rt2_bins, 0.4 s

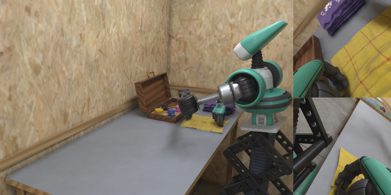R 253 -79 15, -10 -1 -100, -9 100 0, 3, tips 15 41 123, 23 59 125, 6 58 124, -10 41 59, -22 41 54. L 483 -60 16, 10 1 -100, -10 100 0, 12, tips 15 -34 124, 23 -61 125, 6 -61 125, -9 -40 65, -21 -39 59. Base. Camera -377 1721 690, 54 -80 -26, -82 -57 2

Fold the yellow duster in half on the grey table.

0 128 128 128 128 128 128 237 128 127 128 128 129 129 128 129 128 128 128 131 128 127 130 127 137 135 120 140 138 168 128 136 128 128 124 127 128 121 128 128 128 128 128 128 128 128 128 128
